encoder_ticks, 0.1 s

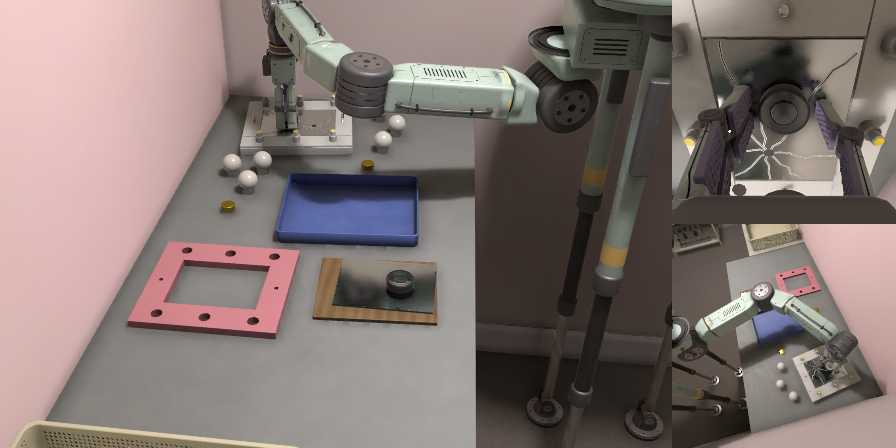R joints -21 97 87 81 -96 -94 -68, 776 -205 45, 0 0 -100, 12 -99 0, 59. Torso joints 580. Base. Camera 433 1373 860, 12 -81 -57, -99 -14 -2
1814,3151,3041,2975,952,982,1270,59,580,0,0,2048

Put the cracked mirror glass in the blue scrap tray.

1814,3151,3041,2975,951,982,1270,37,580,0,0,2048
